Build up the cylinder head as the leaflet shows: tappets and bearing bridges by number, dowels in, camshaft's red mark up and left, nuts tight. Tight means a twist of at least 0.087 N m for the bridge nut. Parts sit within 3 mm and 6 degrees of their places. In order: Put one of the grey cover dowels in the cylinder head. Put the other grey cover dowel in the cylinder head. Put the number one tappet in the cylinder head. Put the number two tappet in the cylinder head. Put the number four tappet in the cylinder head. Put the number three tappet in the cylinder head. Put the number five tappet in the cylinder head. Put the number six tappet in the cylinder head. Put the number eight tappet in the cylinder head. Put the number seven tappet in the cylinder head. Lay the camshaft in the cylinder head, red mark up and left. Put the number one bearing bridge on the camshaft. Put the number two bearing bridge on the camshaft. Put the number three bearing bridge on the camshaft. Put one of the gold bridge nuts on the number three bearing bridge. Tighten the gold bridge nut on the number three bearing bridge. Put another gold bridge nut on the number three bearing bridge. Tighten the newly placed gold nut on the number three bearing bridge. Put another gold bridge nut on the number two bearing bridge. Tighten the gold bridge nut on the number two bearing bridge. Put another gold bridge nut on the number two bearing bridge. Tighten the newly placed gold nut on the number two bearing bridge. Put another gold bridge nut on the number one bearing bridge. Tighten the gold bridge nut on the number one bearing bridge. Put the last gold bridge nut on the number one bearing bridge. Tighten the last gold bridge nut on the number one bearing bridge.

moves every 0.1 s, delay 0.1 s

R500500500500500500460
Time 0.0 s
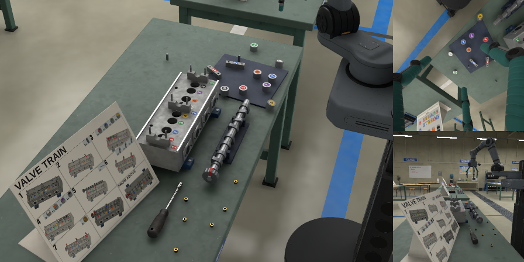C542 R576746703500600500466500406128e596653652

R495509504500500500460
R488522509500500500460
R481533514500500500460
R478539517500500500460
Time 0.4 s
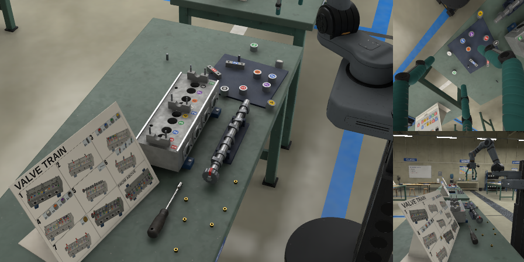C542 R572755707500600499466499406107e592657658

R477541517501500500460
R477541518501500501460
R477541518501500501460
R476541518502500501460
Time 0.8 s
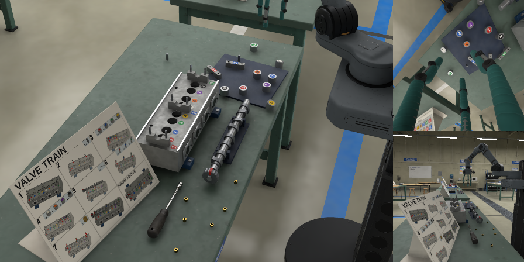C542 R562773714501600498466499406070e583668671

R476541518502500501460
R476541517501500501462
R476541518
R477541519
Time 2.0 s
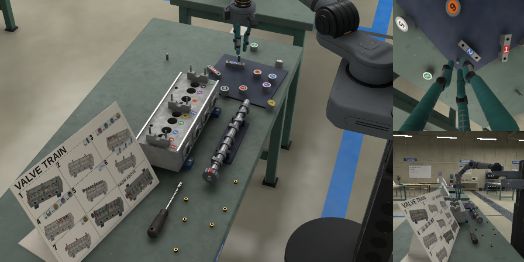C542 R540813729500600499466499406023e567708688

hold
R500506502
R501515503
R501518503501499500500
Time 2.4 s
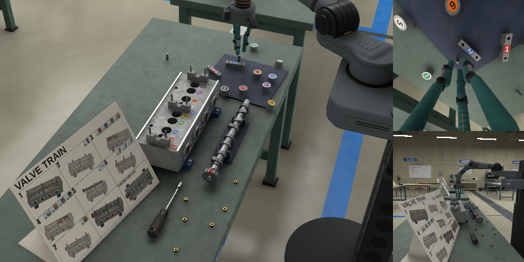C542 R540815730500600499466500406023e567709688

R500515502
R499509500
hold
hold
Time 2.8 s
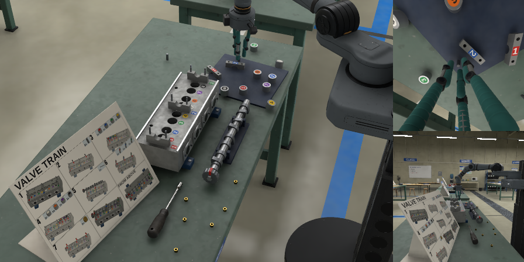C542 R540821730500600500467500406023e567715688

R500500500500500500476
hold
hold
hold
hold
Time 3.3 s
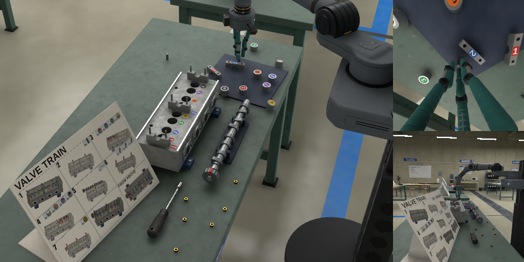C542 R540821730500600500467500406009e567715688

hold
hold
hold
hold
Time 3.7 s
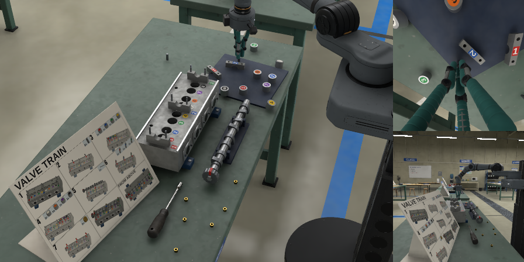C542 R540821730500600500467500406008e567715688

hold
hold
hold
R498483496500501500500
R494467490
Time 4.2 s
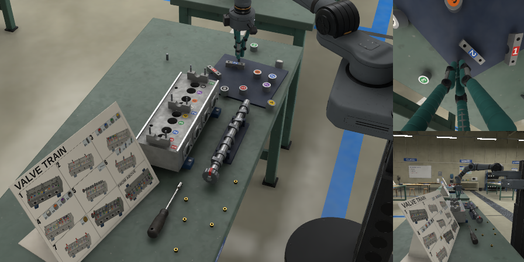C542 R540818730500600501466500406008e567712688

R487463478500503500500
R480469466499504500500
R475473460499504499500
R474475458499505499500
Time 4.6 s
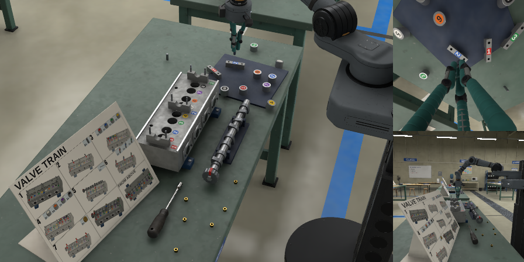C542 R532804717499600501462501408008e561695678

R475475458499505499500
R475475459499505500500
R474476459499505500500
R474476458499504499500
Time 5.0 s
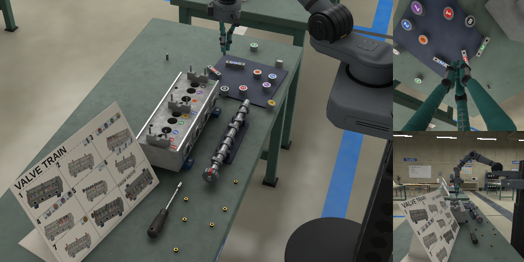C542 R521793698499600501454500411008e555683664

R474476458499504499500
R475476458499505500500
R475478459499505500500
R474480458500505500500
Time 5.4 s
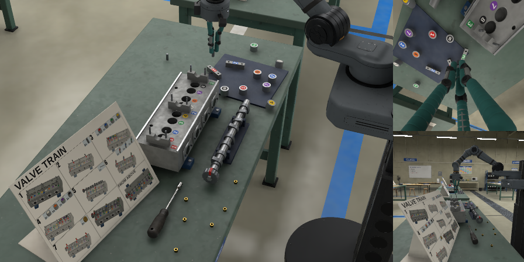C542 R511782680500600500448500415008e550676650

R472482457500504500500
R473485456499504500500
R472488456499505500500
R472490455500505500500
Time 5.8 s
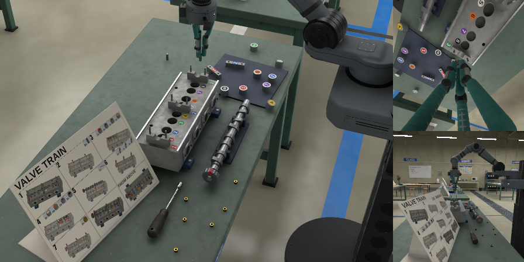C542 R499775660500600500442500419008e545673636

R472493455500505500500
R472496454500505500500
R471498455500505500500
R471500455500505501500
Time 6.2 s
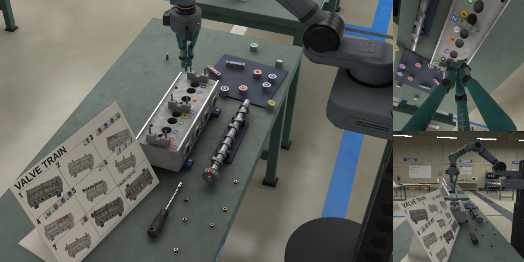C542 R487773640500600501436501424008e538675623

R472503455499505501500
R471504455499505501500
R472507455500505500500
R472511455500505500500
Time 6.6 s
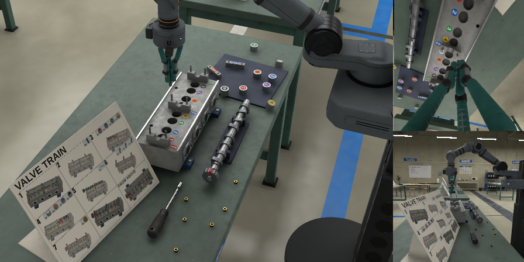C542 R476774622500600500430500428008e532680615

R472517457500505501500
R474521460500504501500
R479523469500503501500
R485522479500503501500
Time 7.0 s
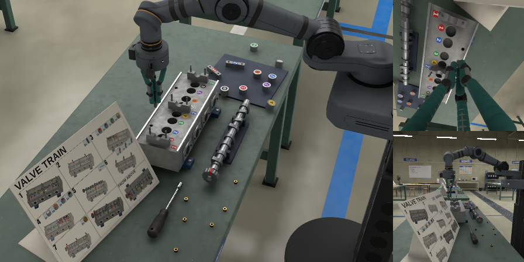C542 R465782603501600500425501433008e523695602

R492514490
hold
hold
hold
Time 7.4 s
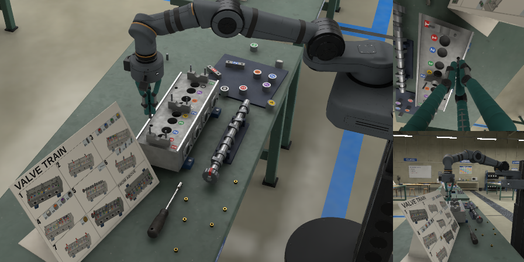C542 R462787599500600501424501435008e520703598

hold
hold
R501509502
R501518503499500501500
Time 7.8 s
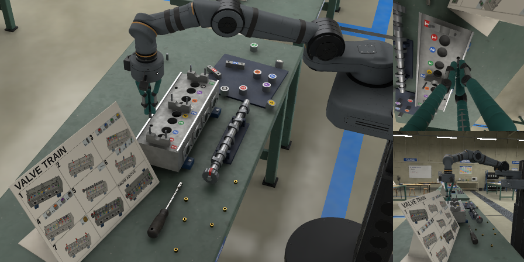C542 R463789599500600500424501435008e520703599

R500521503
R499517502
R500511500
R500507500
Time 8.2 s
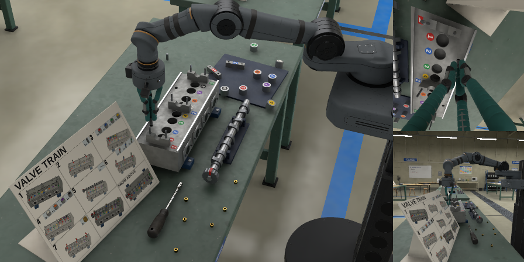C542 R463796600500600499424499435008e520706600

R500507500
R499508500
R500509499
R500509499
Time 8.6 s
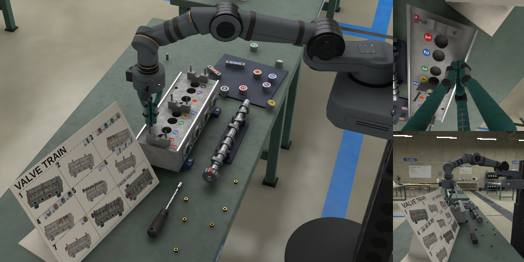C542 R463800600500600500424499435008e519708600

R500506500
hold
hold
R500502500500500499510
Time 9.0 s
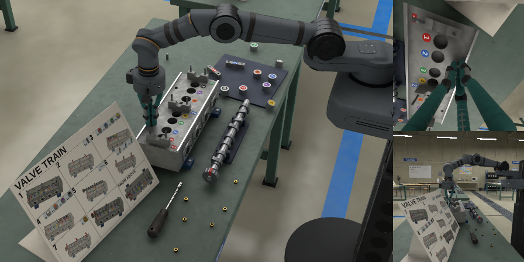C542 R463801600499600500424499435008e519709600

hold
hold
R500501500
hold
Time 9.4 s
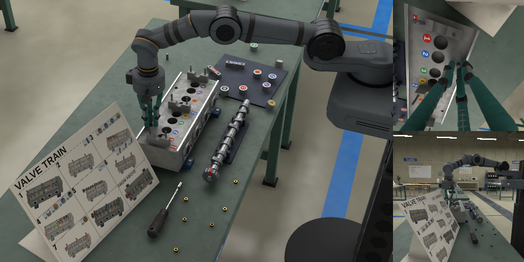C542 R463801600500600500424500435018e519710599

hold
R502495507500502501500
R505484517500505501500
R508475529500509501505
R512474539500513502500
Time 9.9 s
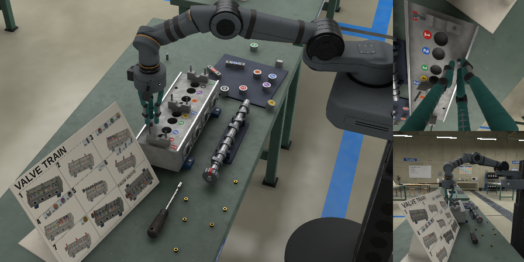C542 R464797605499600500421499439018e521701604

R513476546501516502500
R514478547501516502500
R514480547501516502500
R514481547500516502500
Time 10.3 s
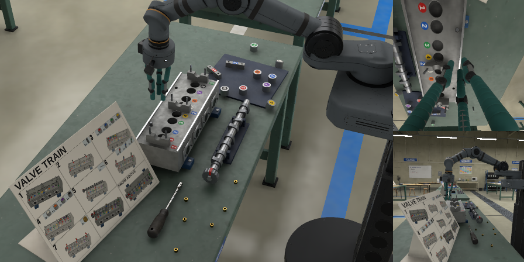C542 R469786625495600502409496459023e527688615

R514484547500516502500
R514487547500516502500
R512490541500514502500
R510494534501512502500
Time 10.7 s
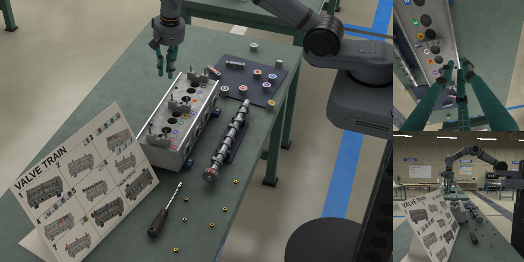C542 R475779646491600503402492483023e533683626

R508496529501510501500
R508497528500510501500
R508498529500510502500
R509499530500510502500
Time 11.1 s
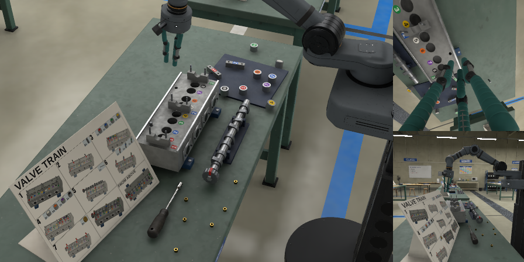C542 R478778659490599505401490499023e536683633

R509500530500509502500
R508501529500509502500
R508502529499510502500
R508502529499510502500
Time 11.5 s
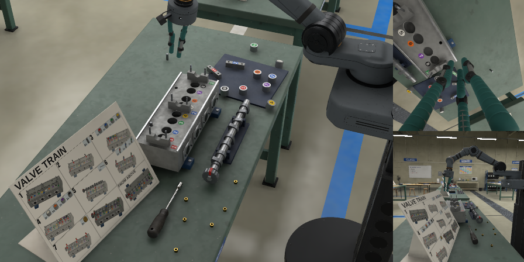C542 R482778672487599506402487514023e539684641

R508502529500510502500
R508502529500510502500
R508502529500510502500
R508503527499509502500
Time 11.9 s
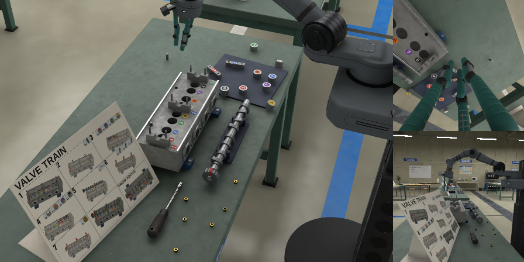C542 R485779685486599507406484529023e541687648

R506502520500506502500
R503500510500503501500
hold
hold
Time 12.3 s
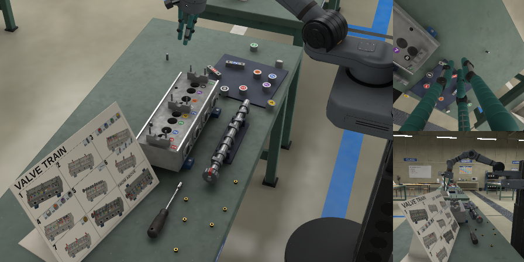C542 R487779692484599507409483537023e543689652

hold
B500496500
B500486500
B500476499
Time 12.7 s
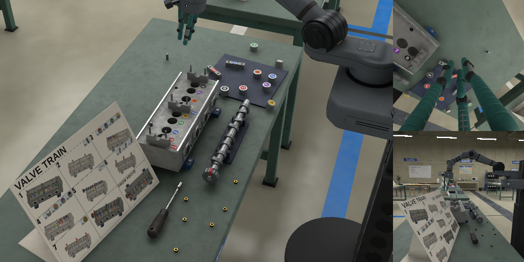C542 R487779693485599508408483536023e544688654

B500476499
B500486500
hold
hold
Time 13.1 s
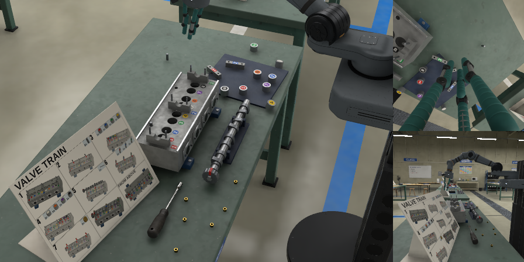C542 R491779703484599507409483537023e546689661

R498500496501500500500
hold
hold
hold
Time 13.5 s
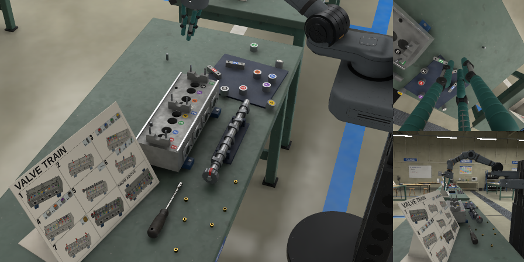C542 R490779700484598508409483537023e546688660

hold
hold
hold
hold
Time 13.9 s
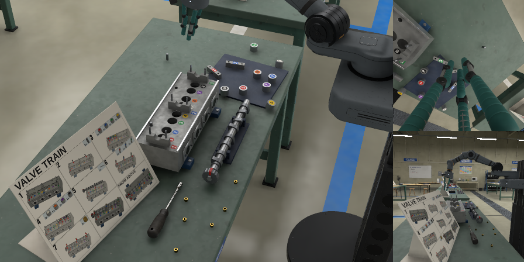C542 R490779700484598508409482537023e546688660

R500504500e500504500
R500510499e500510500
R500517500e500517500
R500523500e500521500
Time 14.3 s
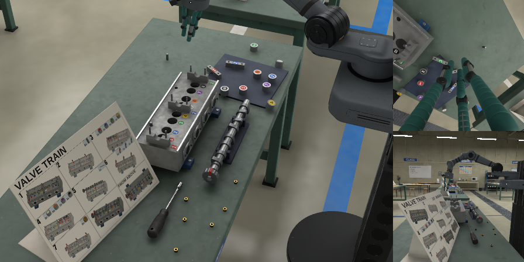C542 R490783700484598508409483537023e546693660

R500527500e499524501
R500526500e499524500
R499521501e500521500
R499519500e500520500
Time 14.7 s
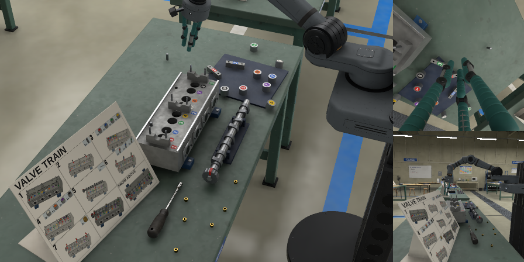C542 R490794700484598508409483537023e546703660

R500519500e500520500
R501520500e500520500
R500520500e500520500
R500517500e500519500
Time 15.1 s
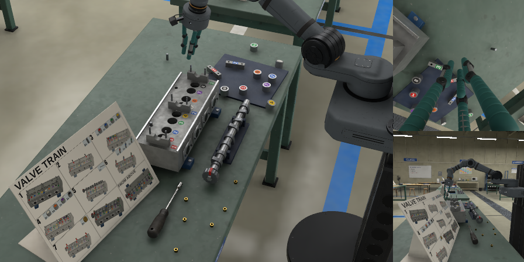C542 R490803700484598508409483537023e546712660

R500511500e501515499
R500504500
hold
hold
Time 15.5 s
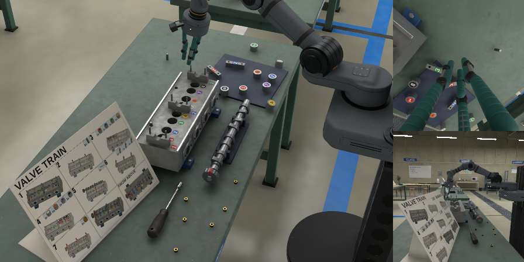C542 R490806700484598508409482537023e546716660

hold
hold
R493504512502502504500
R486508524505503509500
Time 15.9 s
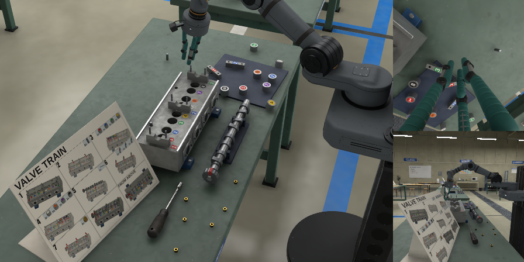C542 R490807701483598508409482537023e546716660

R484510531507504512500
R482509533507505513500
R480509533507505514500
R480509535507505514500
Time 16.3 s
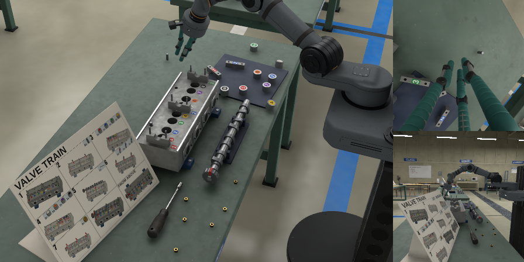C542 R481812716465592520418460541023e547722665

R481509535507504514500
R482508533507504514500
R484508527506504511500
R487509520504502507500
